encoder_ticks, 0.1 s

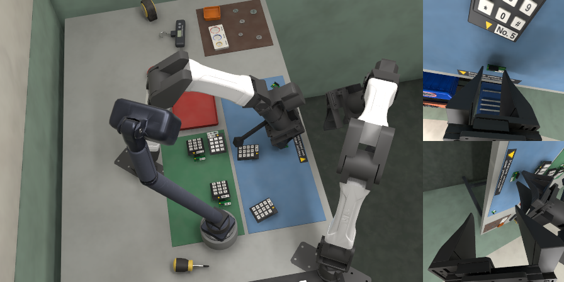R joints 12 19 89 60 50 -41, 405 -138 109, 2 66 -75, -84 41 35, 75. L joints 49 19 106 30 91 1, 329 -3 22, 29 -31 -90, 73 68 1, 36. Camera -444 -389 1316, 43 36 -83, 54 -84 -8
2182,2268,3057,2736,2615,1583,75,2602,2262,3253,2390,3083,2063,36

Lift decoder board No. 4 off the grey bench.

2182,2268,3057,2736,2615,1583,75,2601,2267,3264,2375,3083,2063,36
